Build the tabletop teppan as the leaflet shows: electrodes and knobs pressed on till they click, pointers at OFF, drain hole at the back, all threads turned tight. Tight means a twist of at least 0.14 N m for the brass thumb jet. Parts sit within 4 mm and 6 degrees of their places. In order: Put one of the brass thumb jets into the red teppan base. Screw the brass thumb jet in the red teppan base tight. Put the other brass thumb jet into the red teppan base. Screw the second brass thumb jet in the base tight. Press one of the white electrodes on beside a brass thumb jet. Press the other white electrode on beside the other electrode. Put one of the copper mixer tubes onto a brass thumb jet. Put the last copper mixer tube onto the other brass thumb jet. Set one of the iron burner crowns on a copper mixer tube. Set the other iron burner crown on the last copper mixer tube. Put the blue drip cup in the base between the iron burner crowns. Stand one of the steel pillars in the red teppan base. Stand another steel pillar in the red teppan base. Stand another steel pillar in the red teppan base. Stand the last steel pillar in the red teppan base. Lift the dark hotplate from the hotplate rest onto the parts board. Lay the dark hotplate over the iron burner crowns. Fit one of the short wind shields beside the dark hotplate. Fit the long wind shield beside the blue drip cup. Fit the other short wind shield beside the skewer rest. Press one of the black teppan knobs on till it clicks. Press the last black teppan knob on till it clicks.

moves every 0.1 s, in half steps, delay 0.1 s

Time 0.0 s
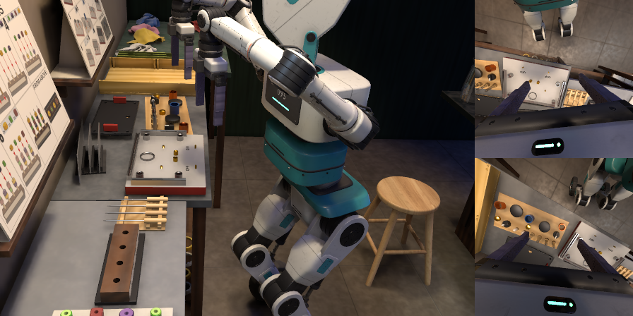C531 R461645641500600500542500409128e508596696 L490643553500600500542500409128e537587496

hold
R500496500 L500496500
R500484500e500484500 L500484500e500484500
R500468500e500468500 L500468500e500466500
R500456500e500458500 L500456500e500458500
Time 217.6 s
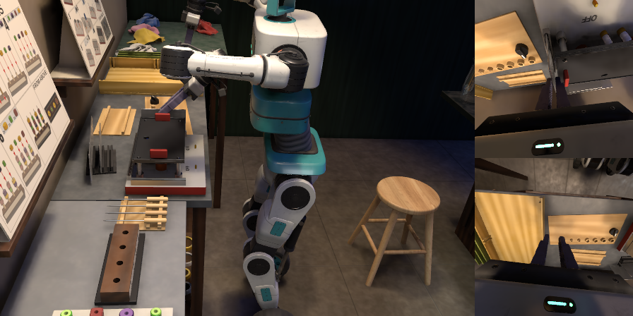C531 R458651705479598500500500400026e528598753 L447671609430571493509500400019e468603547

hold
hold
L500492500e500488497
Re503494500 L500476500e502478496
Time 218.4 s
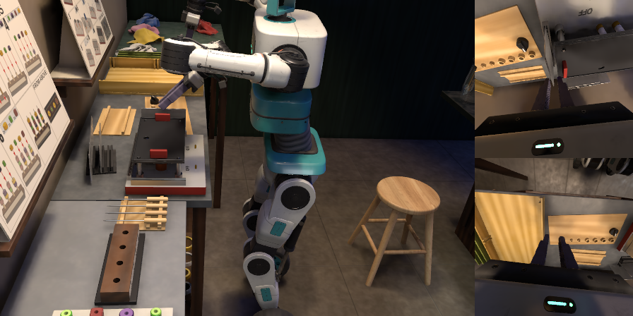C531 R458651705479598500500500400026e528597753 L446662607433574494514505401019e469598543

L475486446543466471494
L471500439551462464500e548524372
L470508437552460463500
L468510438554458462500
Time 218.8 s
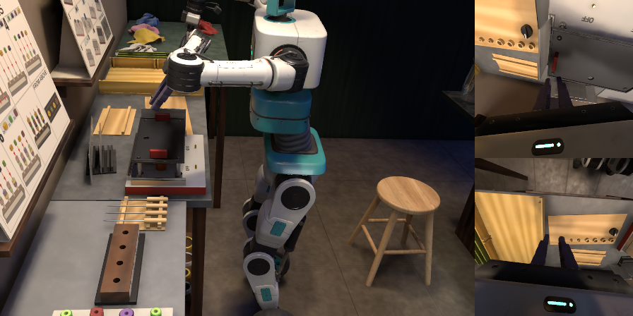C531 R458651705479598500500500400026e528597753 L441661595453588507543530415013e479603516

L467512437553458460500
L467510437551458461500
L467510439552458463500
L465508441554458462500
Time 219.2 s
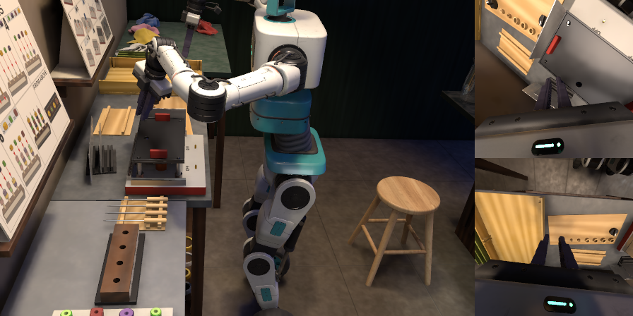C531 R458651705479598500500500400026e528597753 L433664582474591533577540450013e494611498

L462506440554458462500
L458506441552458463500
L449506443552460463500
L441508445552460463500
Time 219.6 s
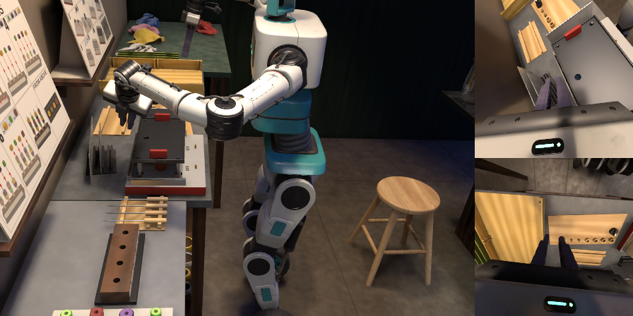C531 R458651705479598500500500400026e528597753 L422665567484574565597523498013e502618493

L428508452548462464500
L415510461540468470500e459526538
L417510477528476480500e446518548
L431510491512486490500e448510550
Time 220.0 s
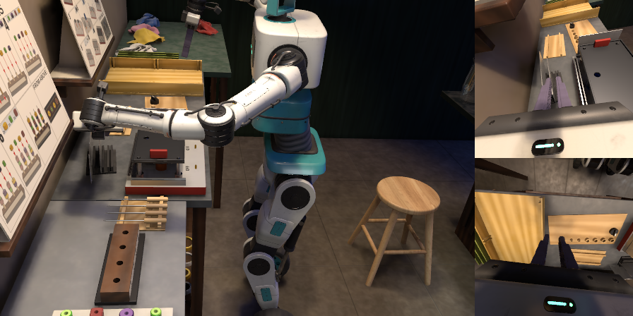C531 R458651705479598500500500400026e528597753 L407667559482558579598501521013e494624501

L454506501503494497500e462504538
L495506497500500500500
L497500500
hold
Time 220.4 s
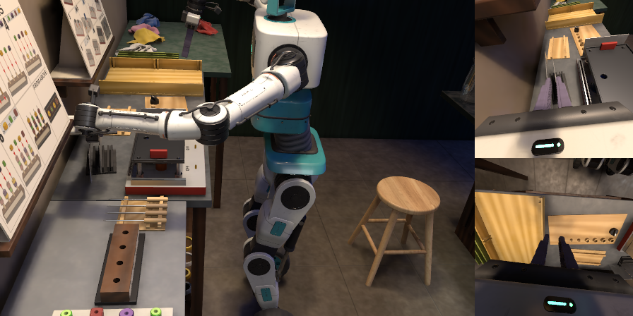C531 R458651705479598500500500400026e528597753 L406667560482558580598501521013e493624501

hold
hold
L490502516
L482502535
L477502544499500498500
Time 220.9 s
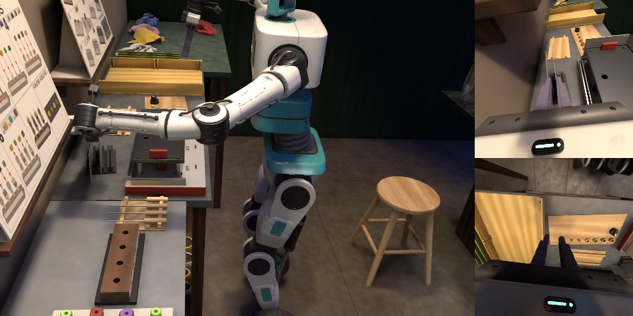C531 R458651705479598500500500400026e528597753 L404667563482558580598501521013e491624503

L476504540496498498500
L474510531496496498500
R499500498 L472514523495494497500
L482508512
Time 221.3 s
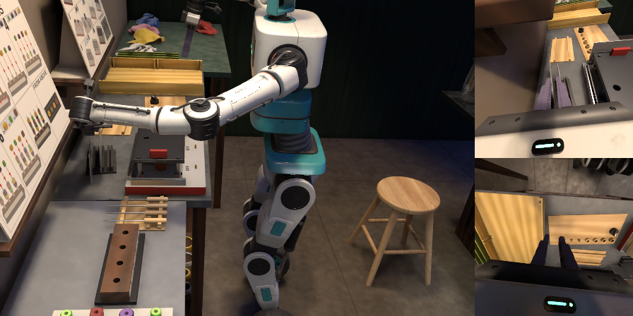C531 R458651705479598500500500400026e528597753 L399669570482560578597500523013e485624509

hold
L500500500498500501500
hold
L498502501
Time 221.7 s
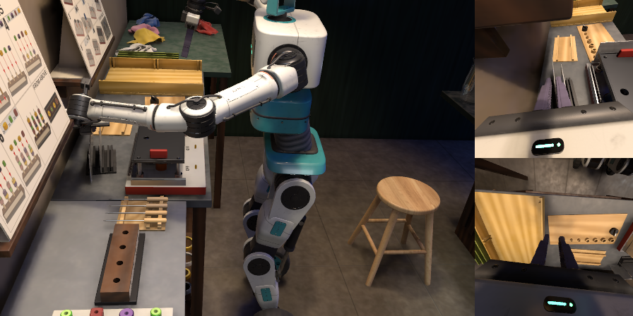C531 R458651705479598500500500400026e528597753 L398669571481562576597500524013e485624510

L498510504
L499520508500502500500
L499526508
L499528506
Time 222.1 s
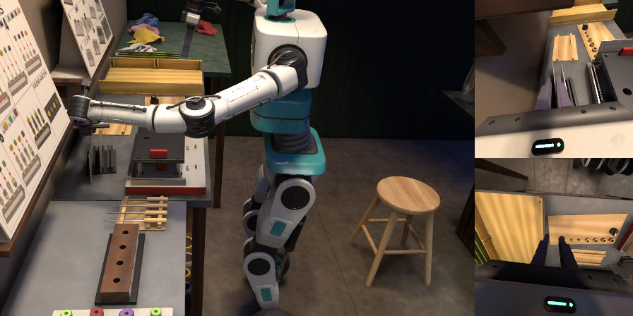C531 R458651705479598500500500400026e528597753 L397672572482562577597500523013e484626512

L500528503
L500526503
L500514503
hold
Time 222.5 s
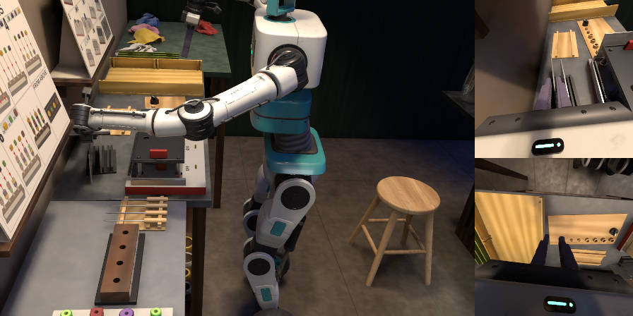C531 R458651705479598500500500400026e528597753 L397678573482562577597500523013e484628513

L500500500
L500500500500500500487
hold
L500500500
hold
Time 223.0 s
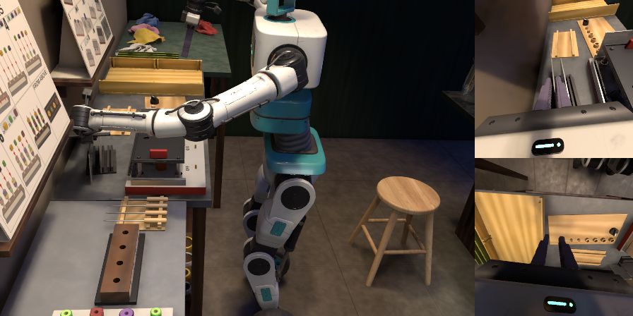C531 R458651705479598500500500400026e528597753 L397678573482562577597500523006e484628513

L500500500500500500500
hold
hold
L503486500
L503470500
